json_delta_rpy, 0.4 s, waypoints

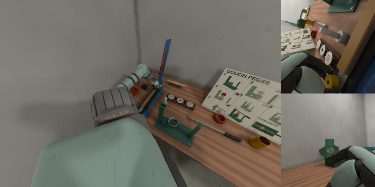R 430 -346 193, 64 60 -47, 76 -48 43, 81, tips 13 -10 103, 18 89 104, 3 90 105. L 357 572 81, 30 18 -93, -52 85 0, 27, tips 13 -19 105, 18 -59 105, 3 -59 105. Base. Head 68 46. Camera 59 77 643, 20 64 -74, 93 -37 -7

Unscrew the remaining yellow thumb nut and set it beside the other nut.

{"right": {"position": {"x": -1.3, "y": -1.5, "z": 0.1}}, "left": {"position": {"x": -0.6, "y": -1.1, "z": 2.1}, "rotation": {"roll": 0.1, "pitch": -0.1, "yaw": 0.1}, "grip": 0.34, "thumb": {"thumb_x": -0.2, "thumb_y": 0.2, "thumb_z": 0.0}, "index": {"index_x": -0.8, "index_y": -0.4, "index_z": 0.0}, "middle": {"middle_x": 0.1, "middle_y": -0.5, "middle_z": 0.1}}, "base": {"forward": -0.1, "left": -0.2, "turn_left": 0.0}, "head": {"pan": -0.1, "tilt": 0.0}}
